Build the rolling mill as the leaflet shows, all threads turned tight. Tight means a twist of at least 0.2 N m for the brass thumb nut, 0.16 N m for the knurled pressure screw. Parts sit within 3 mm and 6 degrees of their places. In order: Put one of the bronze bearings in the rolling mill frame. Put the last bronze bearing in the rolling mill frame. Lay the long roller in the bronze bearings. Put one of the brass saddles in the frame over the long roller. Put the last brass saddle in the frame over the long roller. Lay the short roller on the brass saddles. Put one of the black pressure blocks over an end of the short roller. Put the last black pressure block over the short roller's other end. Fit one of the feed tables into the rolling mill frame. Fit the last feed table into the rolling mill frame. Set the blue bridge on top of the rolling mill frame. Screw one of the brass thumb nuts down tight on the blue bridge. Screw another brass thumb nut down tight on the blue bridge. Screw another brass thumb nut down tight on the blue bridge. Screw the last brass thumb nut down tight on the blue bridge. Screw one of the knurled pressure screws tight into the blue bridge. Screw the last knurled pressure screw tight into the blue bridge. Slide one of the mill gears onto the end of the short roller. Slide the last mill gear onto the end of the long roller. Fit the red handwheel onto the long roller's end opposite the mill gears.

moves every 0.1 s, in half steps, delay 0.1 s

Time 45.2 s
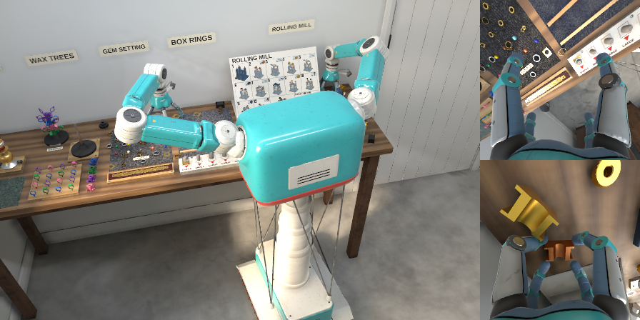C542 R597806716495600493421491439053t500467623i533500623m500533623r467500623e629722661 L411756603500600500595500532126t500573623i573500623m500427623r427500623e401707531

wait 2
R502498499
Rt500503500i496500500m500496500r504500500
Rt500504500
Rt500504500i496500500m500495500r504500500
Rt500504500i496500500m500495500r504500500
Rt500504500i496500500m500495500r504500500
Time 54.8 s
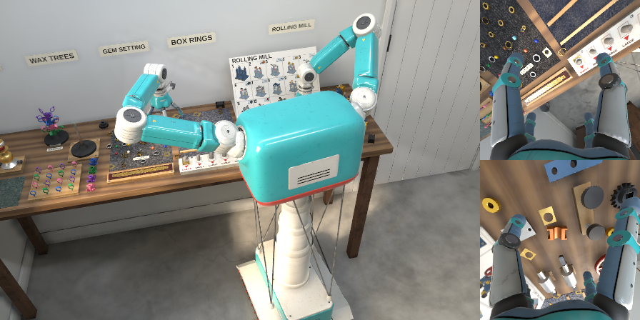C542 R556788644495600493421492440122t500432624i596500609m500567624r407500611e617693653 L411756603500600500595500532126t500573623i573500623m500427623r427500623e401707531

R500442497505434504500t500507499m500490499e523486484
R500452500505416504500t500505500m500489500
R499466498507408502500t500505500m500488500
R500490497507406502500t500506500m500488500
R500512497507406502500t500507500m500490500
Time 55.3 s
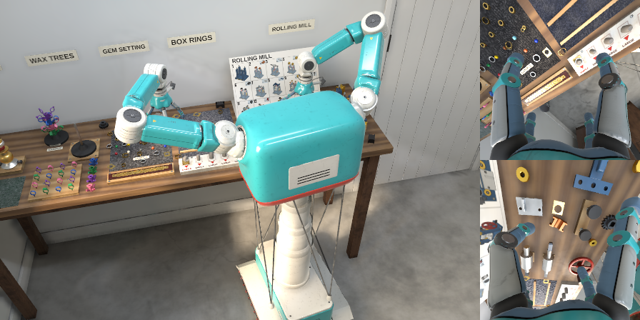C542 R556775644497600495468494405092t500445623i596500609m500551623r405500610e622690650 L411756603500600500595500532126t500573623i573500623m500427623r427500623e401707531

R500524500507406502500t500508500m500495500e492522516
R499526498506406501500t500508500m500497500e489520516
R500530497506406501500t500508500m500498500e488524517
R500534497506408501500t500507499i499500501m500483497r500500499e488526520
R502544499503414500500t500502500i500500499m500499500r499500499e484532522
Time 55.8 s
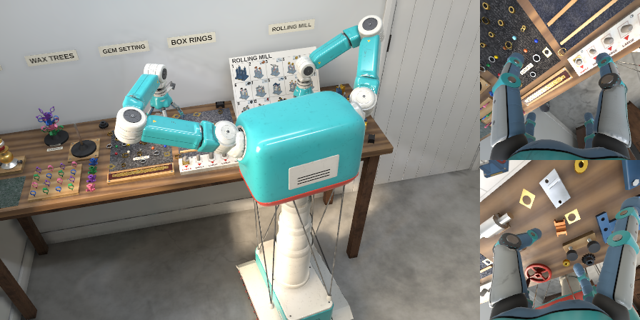C542 R555782644499600499553499415071t500457623i596500609m500542623r405500610e620696654 L411756603500600500595500532126t500573623i573500623m500427623r427500623e401707531

R502554499503426500500t500501500r498500498e482536522
R502556499503456500500r498500498
R500550497502484499500i503500497r497500497
R500528497i503500497
Rr498500498
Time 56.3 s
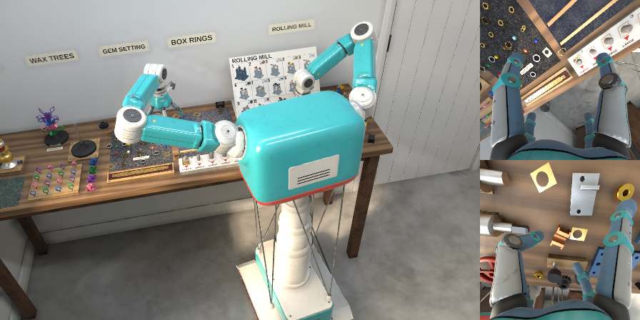C542 R556795644500600500589500454067t500460623i593500611m500540623r406500611e615705659 L411756603500600500595500532126t500573623i573500623m500427623r427500623e401707531

hold
hold
R500498500
Rr498500498
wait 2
R500522503t500505500i503500497m500495500r496500496
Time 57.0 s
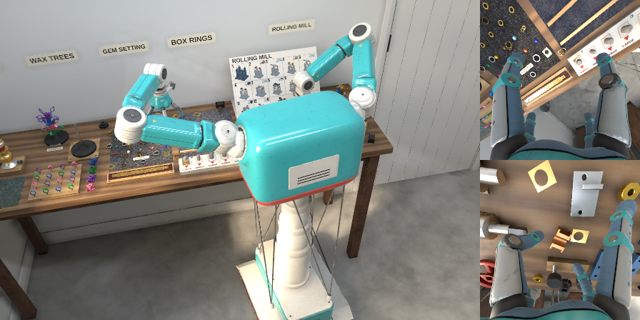C542 R555797644500600501588500453067t500460623i593500611m500540623r408500612e615706660 L411756603500600500595500532126t500573623i573500623m500427623r427500623e401707531

R501546504r496500496
R500554503t500505500m500495500
R500546500t500505500m500495500
R500526497t500505500m500495500
Rt500505500m500495500
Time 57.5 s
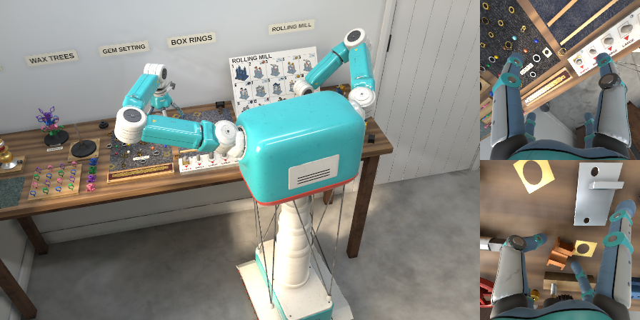C542 R555808645500600500589500453054t500467623i593500612m500534623r408500612e612713663 L411756603500600500595500532126t500573623i573500623m500427623r427500623e401707531

Rt500505500m500495500
Rt500505500m500495500
Rt500505500m500495500
Rt500505500m500495500
Rt500505500m500495500
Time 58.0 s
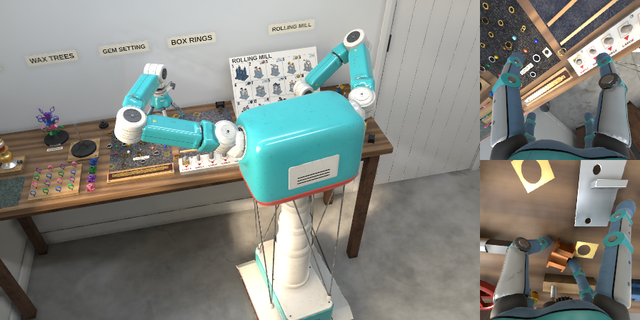C542 R555809645500600501588500453040t500474623i593500612m500527623r408500612e611714663 L411756603500600500595500532126t500573623i573500623m500427623r427500623e401707531

Rt500505500m500495500
Rt500505500m500495500
Rt500505500m500495500
Rt500505500m500494500
Rt500501500m500497499
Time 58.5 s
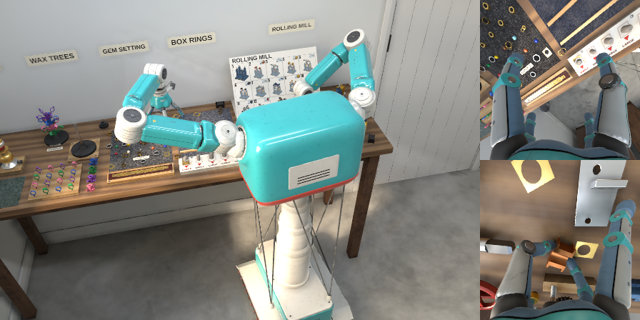C542 R555809645500600501588500453027t500481623i593500612m500522624r408500612e611714663 L411756603500600500595500532126t500573623i573500623m500427623r427500623e401707531

Rt500507497i502500498m500489495r497500498
Rt500513493i499500500m500480489r500500499
Rt500517490i497500502m500476486r503500502
Ri496500503r505500504
Rt500516491i497500502m500477487r505500504
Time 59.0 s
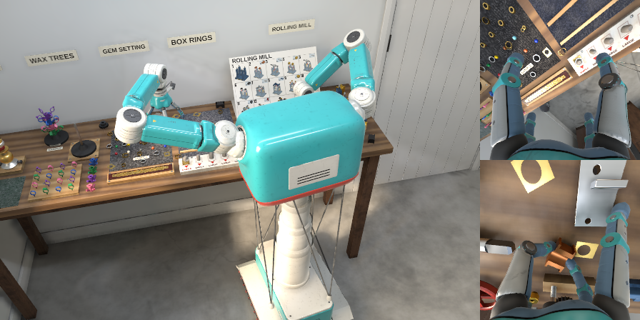C542 R555809645500600501588500453022t500483622i588500615m500519622r409500612e611714663 L411756603500600500595500532126t500573623i573500623m500427623r427500623e401707531

Ri498500501r506500504
R500492500r506500504
R500472500498498501500r506500504
R502446499498500501500i501500499r506500503e516462485
R503420500500512500500e524444476
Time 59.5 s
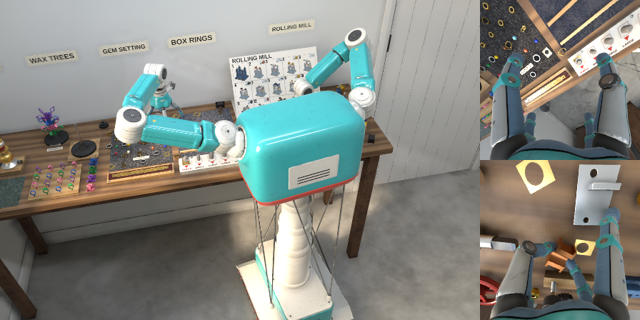C542 R555805645500600500589500454022t500483622i582500619m500519622r417500618e612713663 L411756603500600500595500532126t500573623i573500623m500427623r427500623e401707531

R507402502500526500500e537440469
R518398506500546500500r505500502
R533400513500564500500
R549412518499578498500
R561422523499586498500
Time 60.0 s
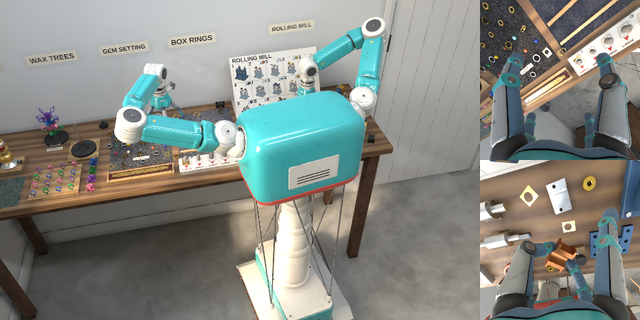C542 R561780647499600500563501423022t500483622i581500620m500519622r424500621e624698654 L411756603500600500595500532126t500573623i573500623m500427623r427500623e401707531

R566436527499590498500e578482447
R571446529499592498500e575490447
R572456530499592498500e574500448
R575464531499592498500
R577470531500592497500
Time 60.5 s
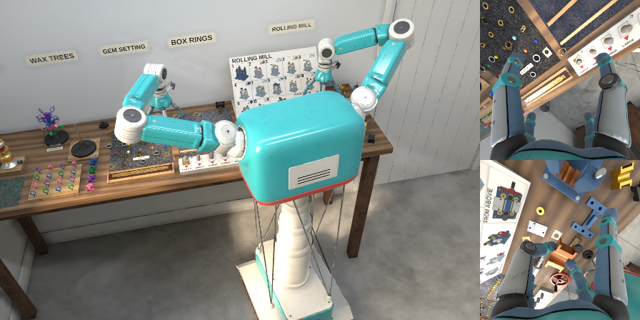C542 R579765654499600499483499401022t500483622i581500620m500519622r425500622e646694639 L411756603500600500595500532126t500573623i573500623m500427623r427500623e401707531

R577472531500592497500
R579478533502592499500
R583482535500590500500
R588488535499590498500
R591494536499590498500
